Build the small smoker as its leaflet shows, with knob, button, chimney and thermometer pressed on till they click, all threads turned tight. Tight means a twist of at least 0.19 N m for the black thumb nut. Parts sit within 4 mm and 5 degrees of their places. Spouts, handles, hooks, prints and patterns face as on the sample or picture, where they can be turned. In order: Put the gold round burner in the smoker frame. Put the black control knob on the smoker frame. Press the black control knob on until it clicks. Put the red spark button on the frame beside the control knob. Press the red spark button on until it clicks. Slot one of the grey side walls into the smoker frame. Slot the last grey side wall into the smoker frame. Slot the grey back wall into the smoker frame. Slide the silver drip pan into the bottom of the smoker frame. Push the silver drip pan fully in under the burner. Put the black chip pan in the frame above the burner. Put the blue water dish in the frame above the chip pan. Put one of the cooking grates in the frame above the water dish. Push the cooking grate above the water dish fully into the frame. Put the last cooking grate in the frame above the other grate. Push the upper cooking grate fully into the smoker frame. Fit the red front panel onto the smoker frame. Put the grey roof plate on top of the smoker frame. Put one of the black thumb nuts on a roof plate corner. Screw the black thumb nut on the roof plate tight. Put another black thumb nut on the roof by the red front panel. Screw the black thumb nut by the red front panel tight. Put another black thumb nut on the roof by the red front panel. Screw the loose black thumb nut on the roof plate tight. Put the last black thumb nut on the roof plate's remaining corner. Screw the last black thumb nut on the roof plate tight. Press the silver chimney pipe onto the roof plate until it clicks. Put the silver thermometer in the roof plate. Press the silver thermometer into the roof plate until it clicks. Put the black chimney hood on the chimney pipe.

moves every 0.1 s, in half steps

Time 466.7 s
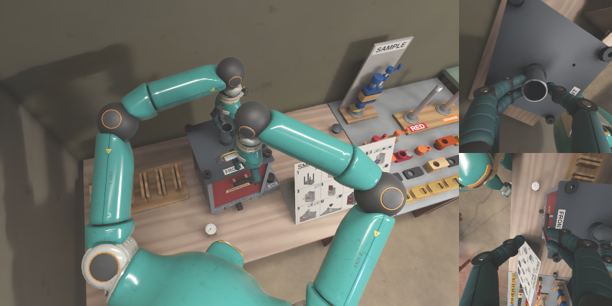C559 R512669337501600500454500589034t500474645i512525647m488525646e576630304 L500679379497600498571501430030t500524645i512477646m488476646e434632351

L498518497502500496500t500475490i500519493m500521492
L497520499502500496500t500474490i500520493m500522492
L497518499t500474489
L500520500
L500526500
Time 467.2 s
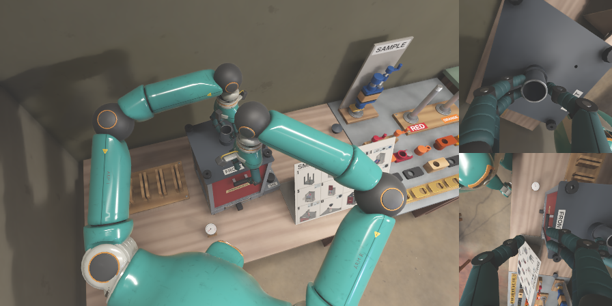C559 R512669337501600500454500589034t500474645i512525647m488525646e576630304 L499682379499600501571501430029t500523645i512477646m488476646e431633351

L500530500
L498534501t500472488i500521493
L500534500t500471487i500522492m500523492
L500528500t500470486i500523492
Lm500524492
Lt500469485i500524491m500525491
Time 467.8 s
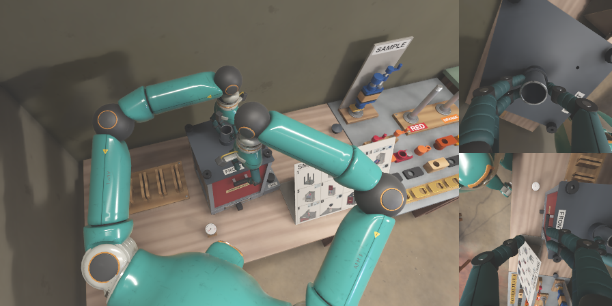C559 R512669337501600500454500589034t500474645i512525647m488525646e577630304 L500684379499600501571501430029t500522644i512476645m488476645e431634352

Lt500468484i500525491m500526491
Li500526491
Lm500527491
Lt500467483
hold
L498530501
L498532501
L498534501
hold
L498534501
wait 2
L498522501
L498510501
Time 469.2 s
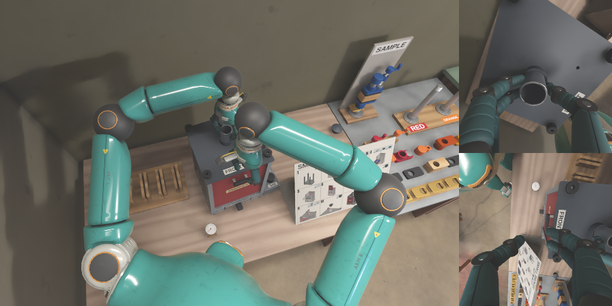C559 R512669337501600500454500589034t500474645i512525647m488525646e577630304 L500684379499600501571502430029t500522644i512476646m488476645e431634352

L498502501
L498494501
L498492501
L498492501t500468484m500527490
hold
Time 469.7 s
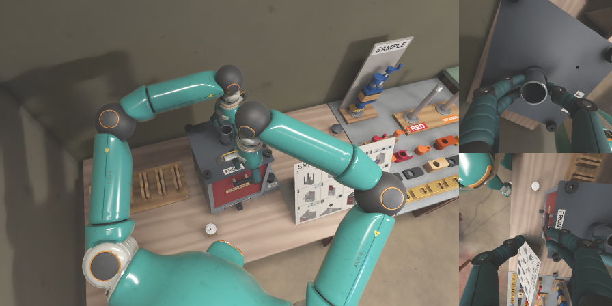C559 R512669337501600500454500589034t500474645i512525647m488525646e576630304 L500684379498600500571502430029t500522644i512476646m488476646e431634352

Lt500469485i500525490m500525490
Lt500470486i500524491m500524491
hold
Lt500471487i500522492m500523492
Lt500472487m500522492
Li500521492
Lt500472488i500521493m500521493
R501504497t500495500i500505500m500504500
R501518486500508500500t500487500i500513500m500513500 L500496500
R502538471500516500500t500487500i500513500m500513500 L500498500t500479492i500515495m500516495
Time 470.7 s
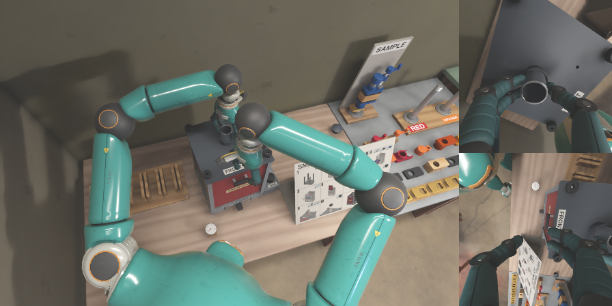C559 R513669337501600500454500589039t500471645i512527647m488527646e577630304 L499683379498600500571501430029t500523645i512477647m488476646e431634352

R500562463501526502500 Lt500493498i500505499m500505499
R493582460503532501500i500505500 L500496500t500501500i500499500m500499500
R488594463503536501500t500498500m500502500 L500480500t500502500i500498500m500498500
R482598469501538502500i500501500e503520510 L497462499t500502500i500497500m500497500
R477598476501538502500 L481448504t500503500i500496500m500496500
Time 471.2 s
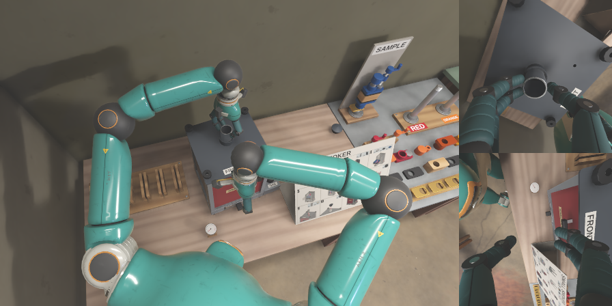C559 R510691326500600503483498599062t500460645i512539647m488539646e582635304 L499679379499600500571501430035t500527646i512474647m488474647e432633351

R474596483501538502500 L460444511t500506500i500495500m500495500
R470596487499538503500 L433458520e459484489
R468594493499538503500 L415480528e441490490
R467592496500538500500 L409500534
R466588497500538500500 L413510534
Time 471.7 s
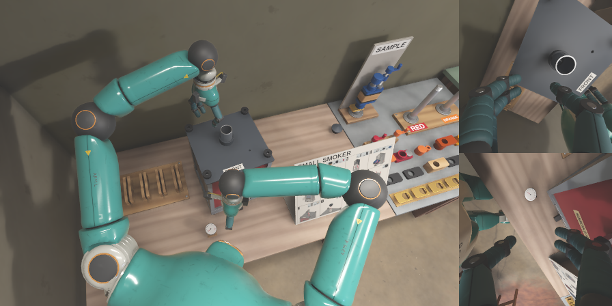C559 R502717323501600503518497598062t500460645i512539647m488539646e575643312 L482670385499600500571501430046t500532646i512469647m488469647e420630348

R464588498499538503500 L433518525
R462586501499538503500 L457514513
R462584501498538501500 L478510506
R459582501500536500500
R455580503500536500500e446546522
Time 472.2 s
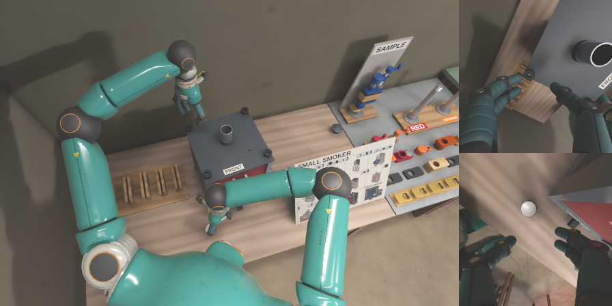C559 R493738323501600501548499588062t500460645i512539647m488539646e562656320 L471673389499600500571501430046t500532646i512469647m488469647e411632348

R455576503498536501500e448546518 L500500500
R464560502498530501500 L500500500
R475542501500520500500
R487520501501510502500
R496508500501504502500
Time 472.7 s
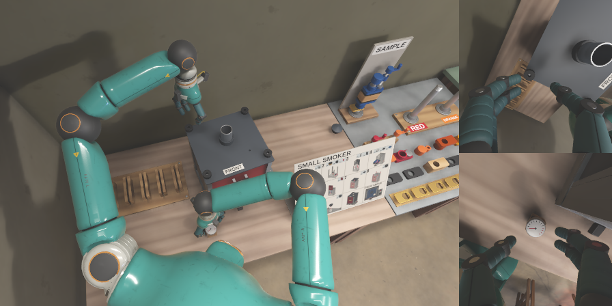C559 R483754323501600500569499573062t500460645i512539647m488539646e552666323 L471673389498600500571501430046t500532646i512469647m488469647e412632348

R498502501
hold
R500500500
hold
hold
R500514500t500505500i500495500m500495500
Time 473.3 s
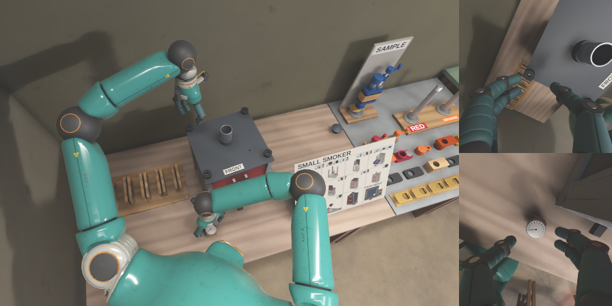C559 R483755323500600501569499572062t500460645i512539647m488539646e552666323 L471673389498600500571501430046t500532646i512469647m488469647e412632348

R500530500
R500540500t500501500i500499500m500499500
R500542500t500509499i500493499m500493499
R500540500t500502500i500498500m500498500
R500534500500498500500t500508499i500494499m500494499
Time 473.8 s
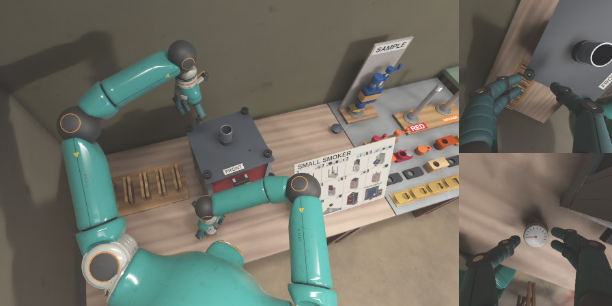C559 R483764323500600501569499572048t500467645i512532646m488532646e551673324 L471673389498600500571501430046t500532646i512469647m488469647e412632348

R499520498t500498500i500501500m500501500
hold
Rm500503501
Rt500504501i500496501m500496501
Rt500504500
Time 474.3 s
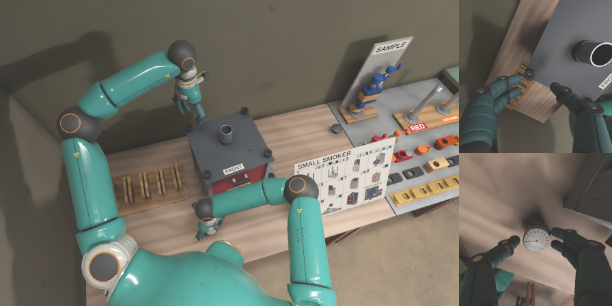C559 R483767323500600501568499573048t500467645i512532646m488533647e550675324 L471673389498600500571501430046t500532646i512469647m488469647e412632348

Rt500505500i500495500m500495500
Rt500505500i500495500m500495500
Rt500509498i500493498m500493498
Rt500519494i500485496m500485496
Rt500525490i500480494m500480494
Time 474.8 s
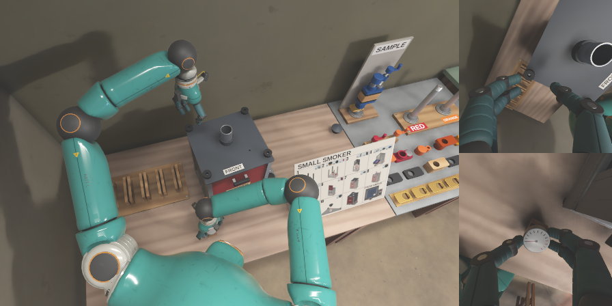C559 R483767323500600501568499573035t500474645i512526646m488526646e550675324 L471673389498600500571501430046t500532646i512469647m488469647e412632348

Rt500522492i500483495m500482495
Rm500483495
Rt500519494i500485496m500484496
Rt500518494i500486496m500485496
R500496500t500516495i500487496m500486496
R500480500i500487497m500487497
R500462500i500488497e503468501
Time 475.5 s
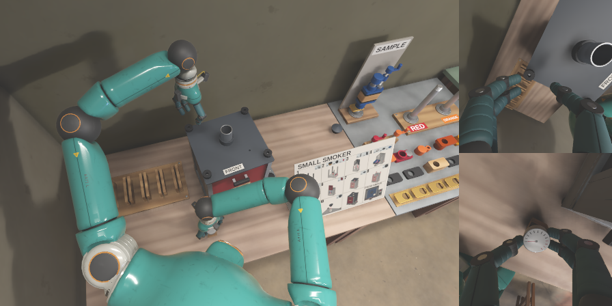C559 R483765323500600501568499573035t500474645i512526646m488526646e550674324 L471673389498600500571501430046t500532646i512469647m488469647e412632348

R500446500t500515496
R501436497
R505422493
R508410486t500514496i500489497m500488497
R510400485m500489497e522432485
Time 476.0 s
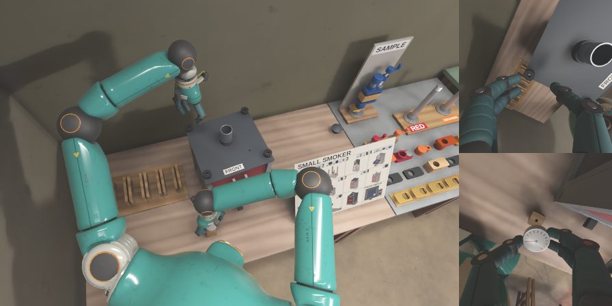C559 R484744321500600501568499573035t500473645i512526646m488526647e554661323 L471673389498600500571501430046t500532646i512469647m488469647e412633348

R514396488t500513496i500490497e524430482
R516394491m500490497e527434480
R518398494i500490498e529442479
R518396503
R521396509
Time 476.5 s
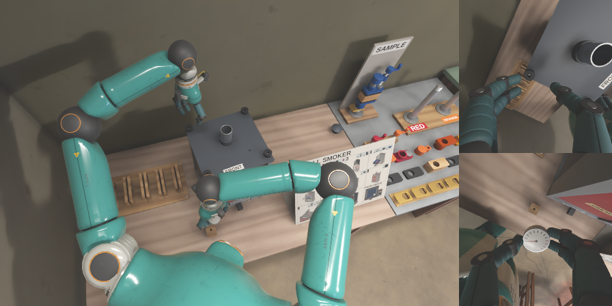C559 R489715320500600501569500573036t500473645i512526647m488526646e561644317 L471673389498600500571501430046t500532646i512469647m488469647e412633348

R526398517
R529402527
R535408540499496498500
R538416550
R541424559500496500500
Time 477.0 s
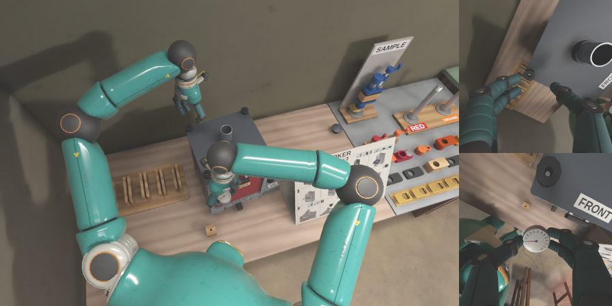C559 R498691330500600500567500574036t500473645i512526647m488526646e569634310 L471673389498600500571501430046t500532646i512469647m488469647e412633348

R543434567500496500500e514484485
R547446577500496500500
R549458585500496500500
R547476590500496500500
R545488594502496499500
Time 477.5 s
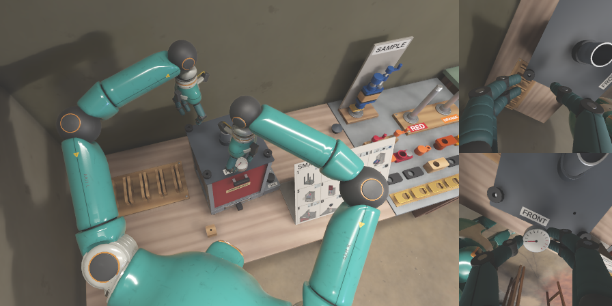C559 R511679352500600499565501576036t500473645i512526647m488526646e571634309 L471673389498600500571501430046t500532646i512469647m488469647e412632348

R539504593502496499500
R534516587502496499500e474518519
R526518568502496499500e477514516
R517514546
R509510523
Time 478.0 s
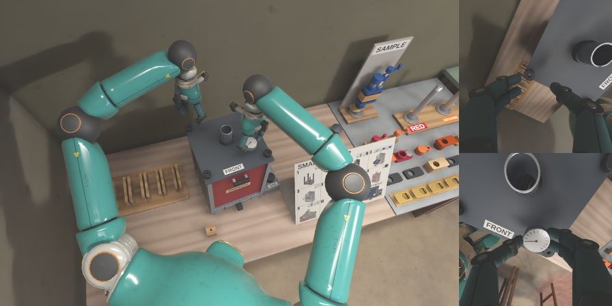C559 R519683370501600500562500578036t500473645i512526647m488526646e566639314 L471673389498600500571501430046t500532646i512469647m488469647e412633348

R502502508
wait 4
R500500500
hold
hold
R502508499500498500500
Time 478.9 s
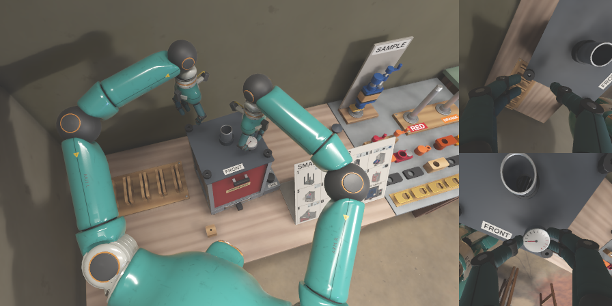C559 R519683370501600500562499578036t500473645i512526647m488526646e565639314 L471673389498600500571501430046t500532646i512469647m488469647e412632348

R504516500500496500500
R504516500
R502512499
R500510500
R500508500
